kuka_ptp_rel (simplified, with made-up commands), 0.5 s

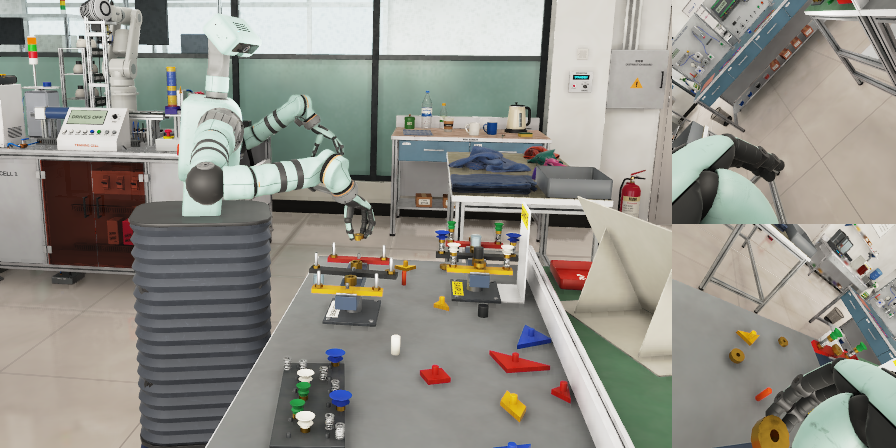R joints -14 73 18 118 104 -69 4, 374 -413 956, 1 1 -100, 87 49 2, 22, tips 13 20 104, 21 54 105, 5 55 105. L joints 5 64 24 122 102 -105 45, 400 411 1039, 0 0 -100, -98 17 0, 81, tips 13 10 103, 18 -89 104, 3 -90 105. Torso joints 273. Base. Camera 79 -2085 1382, 14 96 -23, 99 -14 1

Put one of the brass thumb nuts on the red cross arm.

R: PTP_REL {A1 -1.15, A2 -1.66, A3 0.20, A4 -2.59, A5 -2.84, A6 1.45, A7 0.38}
R: GRIP(7.5)
R: SET_thumb({thumb_x 1.0, thumb_y 0.6, thumb_z -0.4})
